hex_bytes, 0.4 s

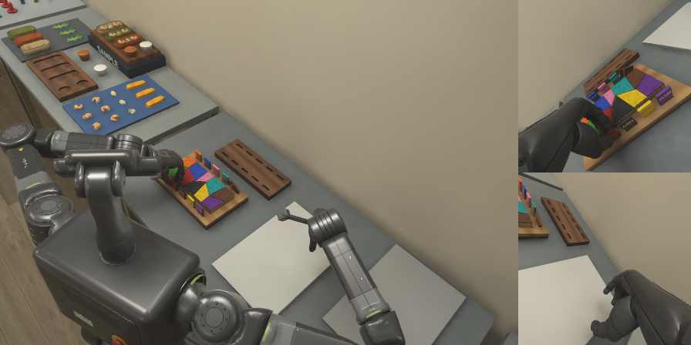R 204 873 590, -1 100 0, 30 0 95, 34, tips 15 13 124, 15 81 126, 6 43 74, -10 40 66, -22 39 60. L -216 919 818, 3 100 4, -76 5 -65, 6, tips 15 -34 124, 24 -56 125, 6 -55 126, -10 -43 56, -22 -42 51. Base. Camera 986, 4 73 69, 100 -6 0

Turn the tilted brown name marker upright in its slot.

800800800800800800A488008008008008008008008008008008008008008008005F984A47B7D57FE72391F7FF8E88027FF7137FE8006F27F28068028487F9810838800800800
